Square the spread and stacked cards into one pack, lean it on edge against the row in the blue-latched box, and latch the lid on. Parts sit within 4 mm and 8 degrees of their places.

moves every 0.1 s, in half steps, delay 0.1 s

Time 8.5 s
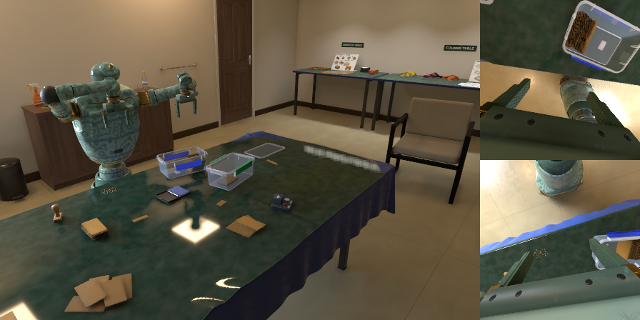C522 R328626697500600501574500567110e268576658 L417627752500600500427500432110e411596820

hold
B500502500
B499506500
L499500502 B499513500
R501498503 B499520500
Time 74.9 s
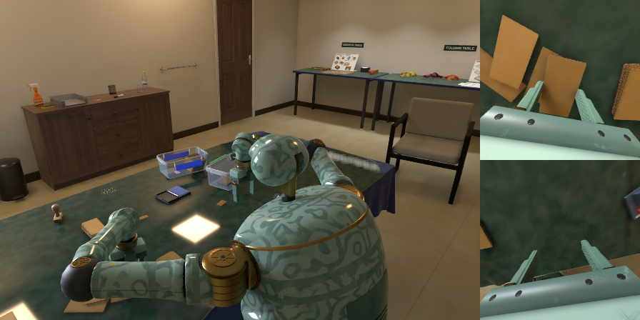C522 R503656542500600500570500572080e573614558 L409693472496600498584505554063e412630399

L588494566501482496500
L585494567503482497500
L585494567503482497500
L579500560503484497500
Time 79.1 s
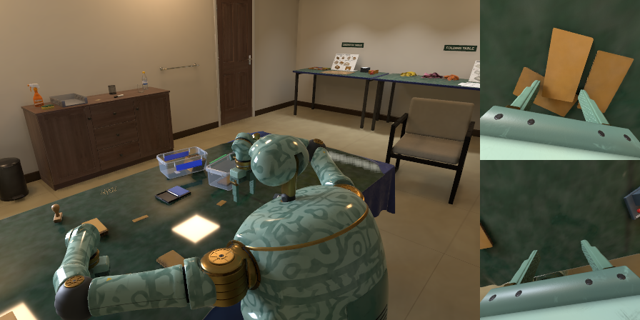C522 R503656542500600500570500572080e573614558 L383698454499600499595501530075e413634390

L501500498
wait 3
L500500500500498500483
hold
hold
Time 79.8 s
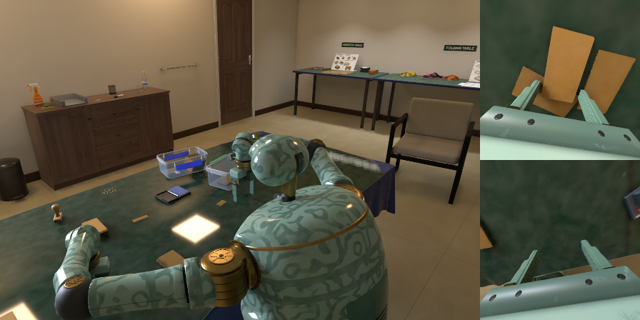C522 R503656541500600500570500572080e573614558 L383699454499600499595501531069e413634389

hold
hold
L501498498499500502495
hold
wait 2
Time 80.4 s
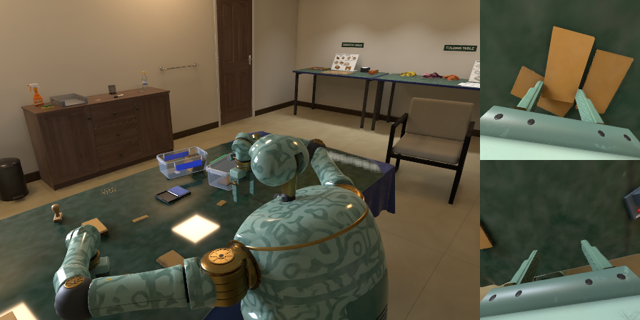C522 R503656542500600500570500572080e573614558 L383699454499600499595501531063e413634389

hold
L500484500
L508470503
L542466520502492501500
L579470542502484501500
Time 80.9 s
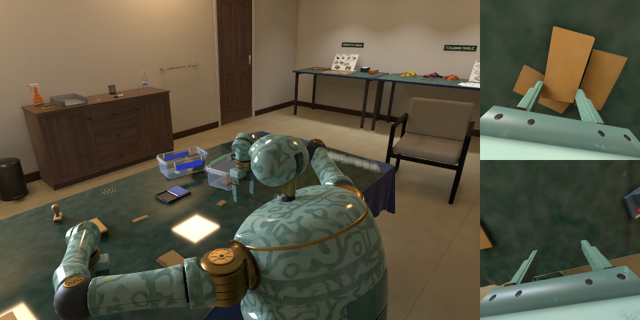C522 R503656541500600500570500572080e573614558 L384695455498600500595502532063e413633389

L598476552501480498500
L602480556501478498500
L604488554503478499500
L604492554503476499500
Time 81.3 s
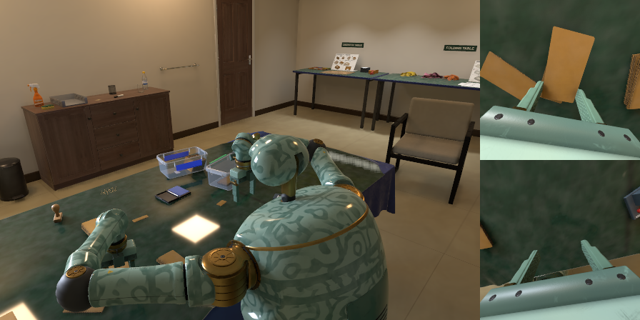C522 R503656542500600500570500572080e573614558 L404690466498600500589502546063e413631393

L602498554503476499500
L603500556503476499500e500482568
L604502554503478499500
L602502554503478499500
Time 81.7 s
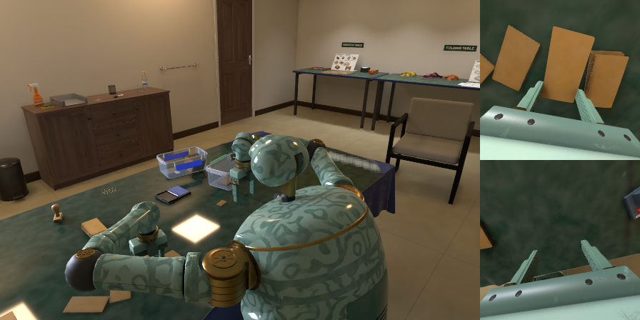C522 R503656542500600500570500572080e573614558 L426690478497600502580501561063e412628405

L597506552503480499500
L584512545503482499500
L552522526
L518528508
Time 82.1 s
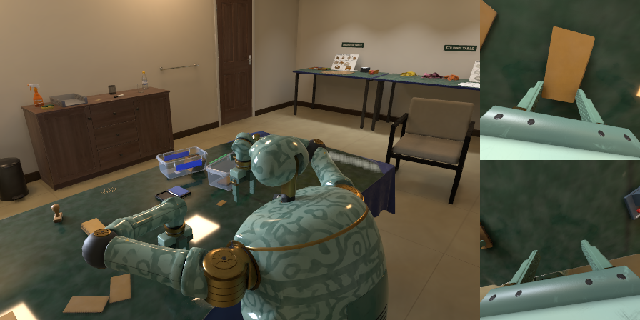C522 R503656542500600500570500572080e573614558 L444692489497600503570500571063e415626422

L503520499501500498500
hold
hold
hold
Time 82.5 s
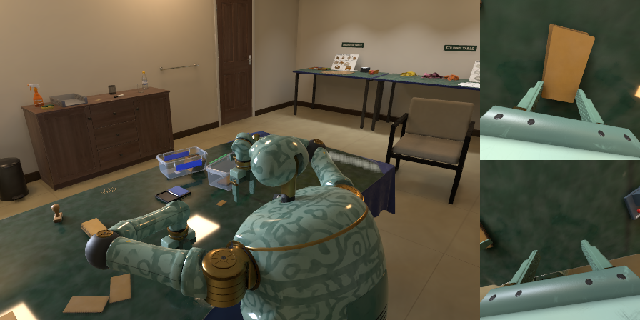C522 R503656542500600500570500572080e573614558 L445696489498600503570500571063e415628424

hold
L498500499
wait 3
L501500498500500500512
hold
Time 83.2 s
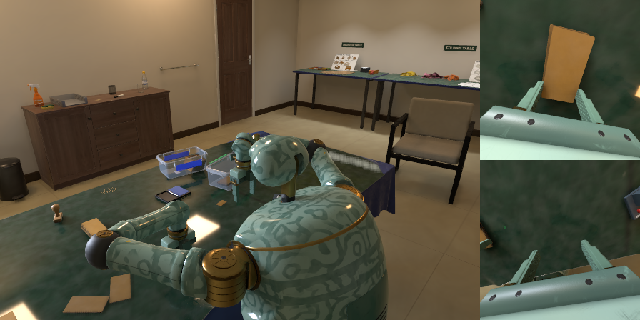C522 R503656542500600500570500572080e573614558 L445696489498600503570500571063e415628424

hold
L500500500
hold
hold
L501490498
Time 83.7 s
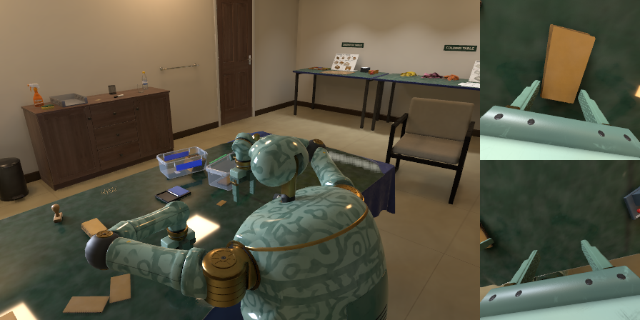C522 R503656542500600500570500572080e573614558 L445696489498600503570500571075e415628424

L501474498
L477472486500492500500
L437482462500478500500
L405494443501468498500
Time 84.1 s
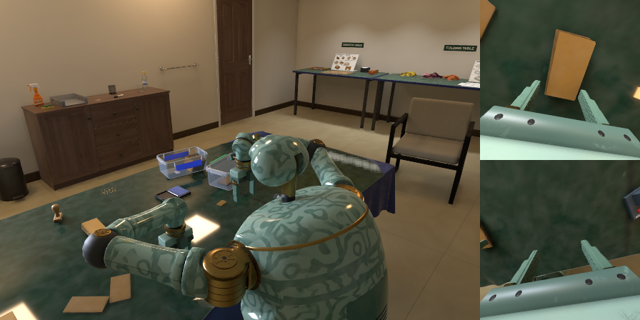C522 R503656542500600500570500572080e573614558 L441692487498600503567500574075e415626422

L397496436501464498500
L397494436499464497500
L398494438498464499500
L395496437498464499500
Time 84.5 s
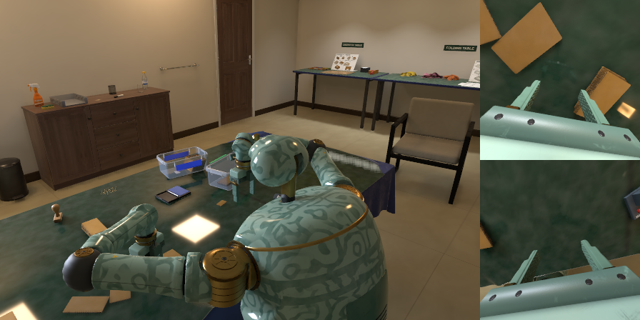C522 R503656542500600500570500572080e573614558 L420691473499600502546498589075e412626403

L397496438498466499500
L397496438498466499500
L397496438498464499500
L397496438498464499500
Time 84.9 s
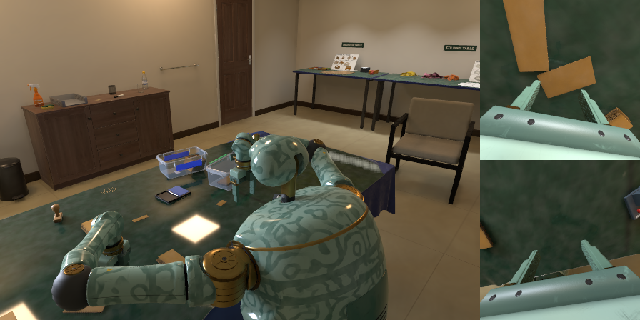C522 R503656542500600500570500572080e573614558 L398690460500600501522499598075e413627390

L395496437497464501500
L418496449499472502500
L462496476
hold
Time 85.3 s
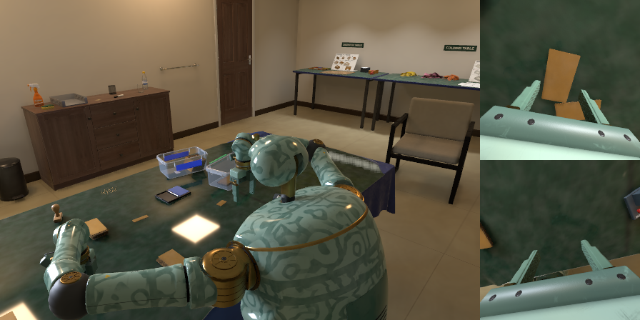C522 R503656541500600500570500572080e573614558 L379690448501600500499500600075e414628385

L502498501
hold
hold
L498526499
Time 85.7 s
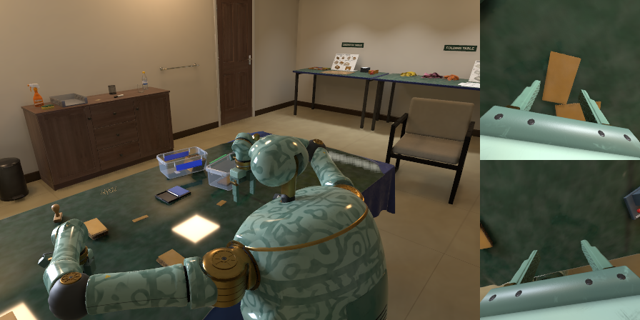C522 R503656541500600500570500572080e573614558 L379690448500600500499500600075e414628385

L496550499
L496552499
L498534499
L500516500
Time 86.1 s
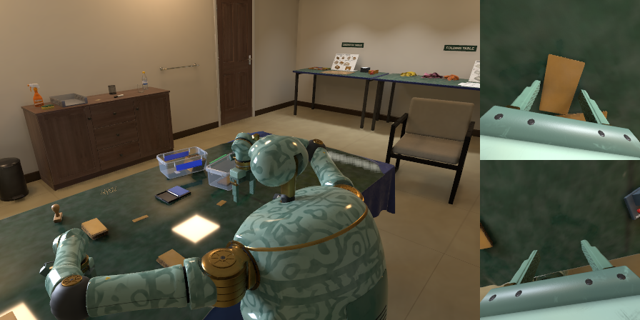C522 R503656542500600500570500572080e573614558 L378699448500600500499500600075e414631386

hold
hold
L502500501500500500500
L502498501
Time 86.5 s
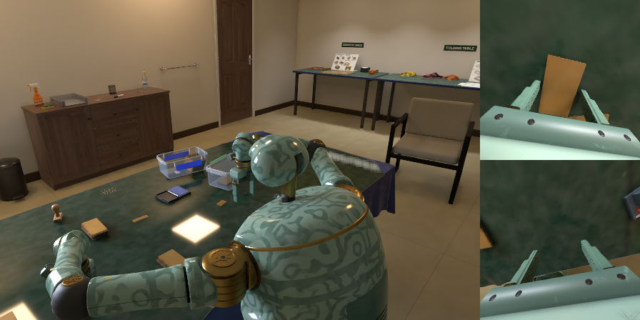C522 R503656542500600500570500572080e573614558 L378699448500600499499501600075e413631387

hold
hold
L501498498
hold
L500498500500500500483
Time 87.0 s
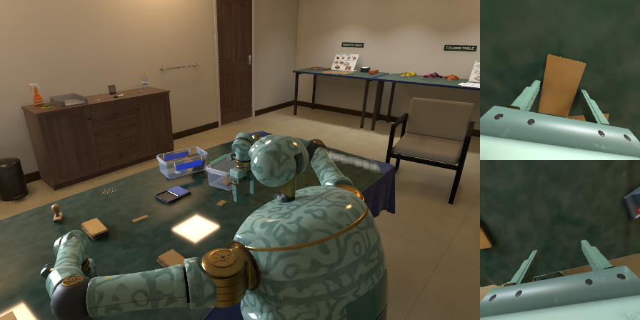C522 R503656542500600500570500572080e573614558 L378699448500600500500500600075e413631386

hold
hold
hold
L501498498500500500495
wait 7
L502498501
hold
hold
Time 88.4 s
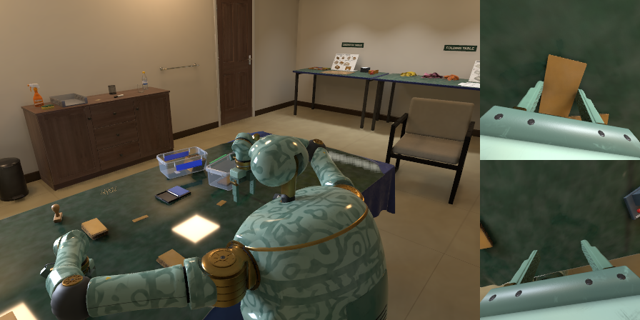C522 R503656542500600500570500572080e573614558 L378699448500600500499500600063e413631387

hold
L503484499
L509468503500502500500
L541464529500516500500
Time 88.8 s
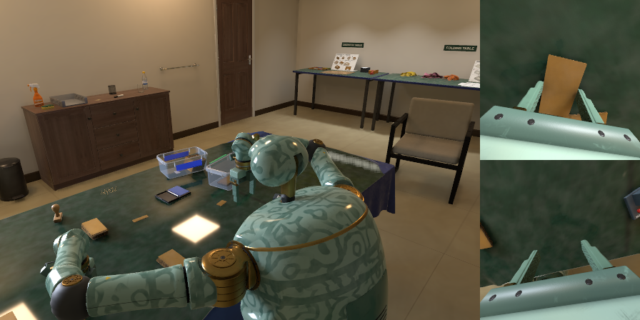C522 R503656542500600500570500572080e573614558 L379697448500600500500500600063e414631386

L574472557500530500500e496482524
L591476573500538500500
L597480575500538500500
L598488573499534497500
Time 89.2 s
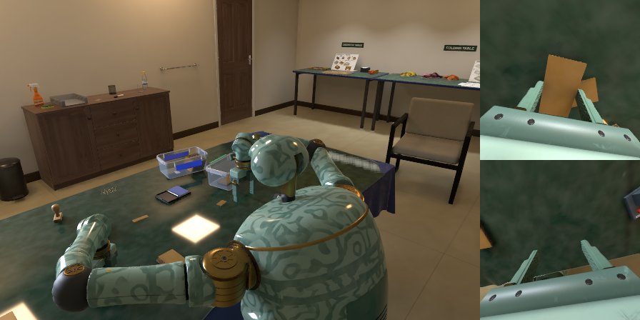C522 R503656542500600500570500572080e573614558 L393691460499600500521500598063e413628390

L599494576499532497500
L599496576501530498500
L598498573502530501500
L598498573500532500500
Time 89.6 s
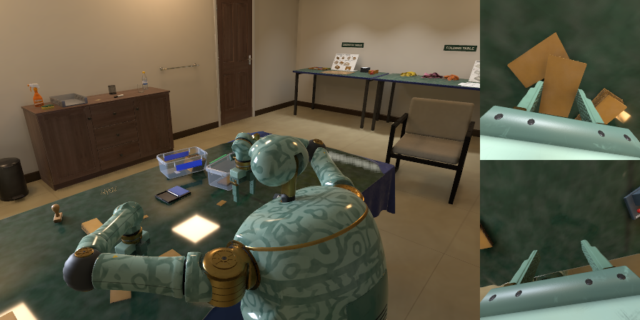C522 R503656542500600500570500572080e573614558 L414690477500600499543501590063e412626403

L597500575501536498500
L593502574501538498500
L584506564501536498500
L554518539503522499500
